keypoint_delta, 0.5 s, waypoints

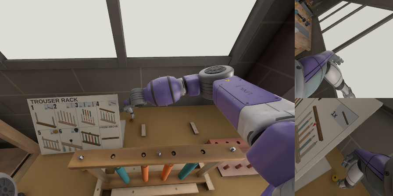R -108 470 408, 0 100 0, -53 0 85, 44, tips 15 17 124, 23 76 125, 6 77 125, -10 40 66. L -406 -30 243, 24 -9 97, 97 0 -24, 96, tips 15 12 123, 21 -106 124, 4 -106 125, -13 -107 122. Base. Head -27 40. Camera 559, 0 65 76, 100 0 0

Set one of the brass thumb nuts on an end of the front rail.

R498536502503500498497500505t500499500i500501500m500501500r500500500 L500500500
